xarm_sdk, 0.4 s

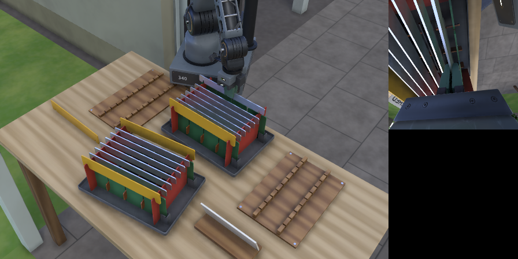R 324 171 974, 0 0 -100, -90 44 0, 2. Base. Camera 1472 341 1952, -68 -18 -71, -26 97 0
arm.set_servo_cartesian([323.5, 170.8, 974.2, 180.0, -0.2, -115.8])
arm.set_gripper_position(21)
base.move(0.0, 0.0, 0.0)

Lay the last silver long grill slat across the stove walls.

arm.set_servo_cartesian([323.8, 170.4, 954.2, 180.0, -0.1, -115.8])
arm.set_gripper_position(0)
